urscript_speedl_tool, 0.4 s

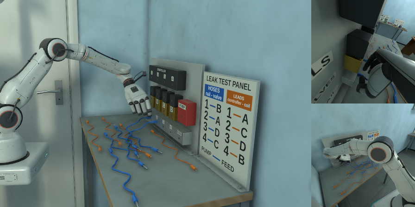R -36 378 1423, 30 95 11, 36 0 -93, 11, tips 24 44 154, 25 91 157, 9 62 105, -14 57 94, -30 56 85. Base. Camera 436, 0 21 98, 100 -2 0

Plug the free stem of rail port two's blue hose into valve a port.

speedl(in_tool([-0.134, 0.049, -0.137, -0.04, 0.02, 0.11]), a=5)
rq_move(234)
set_thumb([0.000, 0.000, 0.000])
set_index([0.000, 0.000, 0.000])
set_middle([0.000, 0.000, 0.000])
set_ring([0.000, 0.000, 0.000])
set_little([0.000, 0.000, 0.000])
set_base([0.000, 0.000, 0.000])
